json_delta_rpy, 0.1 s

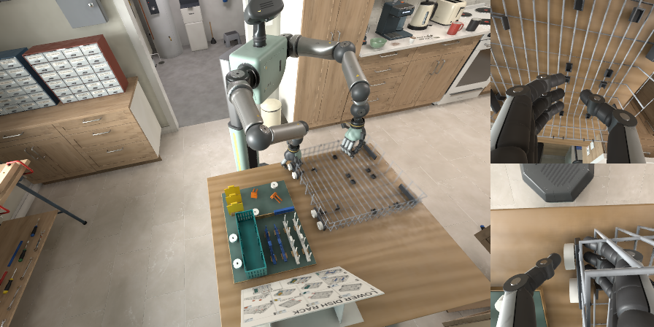R 359 -203 30, -6 4 -100, 68 74 -1, 31, tips 0 -25 145, 23 24 147, 0 24 146, -23 23 147. L 633 -72 164, 17 -13 -98, 61 79 0, 21, tips 0 20 145, 23 -19 146, 0 -18 146, -23 -18 147. Base. Camera 677 -986 1014, -43 51 -75, 83 55 -10

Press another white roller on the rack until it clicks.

{"right": {"position": {"x": 0.2, "y": 0.2, "z": 0.5}, "grip": 0.12, "thumb": {"thumb_x": 0.0, "thumb_y": 3.8, "thumb_z": 0.2}, "index": {"index_x": 0.0, "index_y": -3.4, "index_z": 0.0}, "middle": {"middle_x": 0.0, "middle_y": -3.1, "middle_z": 0.0}, "ring": {"ring_x": 0.0, "ring_y": -3.4, "ring_z": 0.0}}}
